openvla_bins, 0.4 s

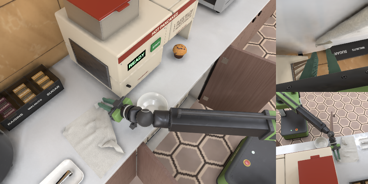R -168 51 1052, -77 -22 60, -55 69 -46, 22. Camera 953, 1 -55 -84

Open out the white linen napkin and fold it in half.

136 163 84 136 82 88 52
